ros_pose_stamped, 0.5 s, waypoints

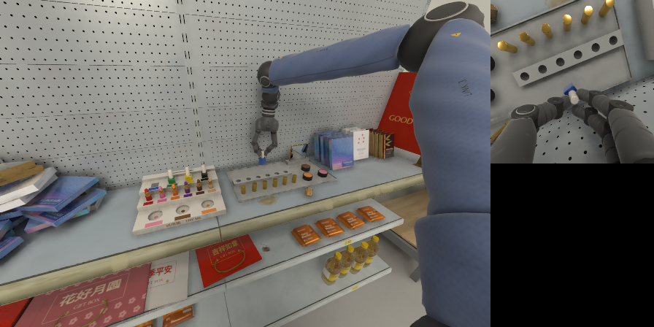R 832 -353 113, 1 8 -100, 42 91 8, 3, tips 0 -13 176, 15 16 178, -15 10 175. Base. Head -18 28. Camera 143 -35 451, 84 -27 -47, -31 -95 0
pose: {position: {x: 0.8322, y: -0.3534, z: 0.1130}, orientation: {x: -0.214, y: -0.976, z: -0.040, w: 0.006}}
gripper: {position: 0.0031}
thumb: {thumb_x: 0.0000, thumb_y: -0.0128, thumb_z: 0.1760}
index: {index_x: 0.0152, index_y: 0.0158, index_z: 0.1784}
middle: {middle_x: -0.0152, middle_y: 0.0097, middle_z: 0.1753}
base: {forward: 0.0000, left: 0.0000, turn_left: 0.000}
head: {pan: -0.316, tilt: 0.487}

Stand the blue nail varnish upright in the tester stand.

pose: {position: {x: 0.8091, y: -0.2712, z: 0.1910}, orientation: {x: -0.243, y: -0.969, z: -0.048, w: 0.008}}
gripper: {position: 0.0000}
thumb: {thumb_x: 0.0000, thumb_y: -0.0052, thumb_z: 0.1725}
index: {index_x: 0.0152, index_y: 0.0047, index_z: 0.1744}
middle: {middle_x: -0.0152, middle_y: 0.0094, middle_z: 0.1748}
base: {forward: 0.0000, left: 0.0002, turn_left: 0.000}
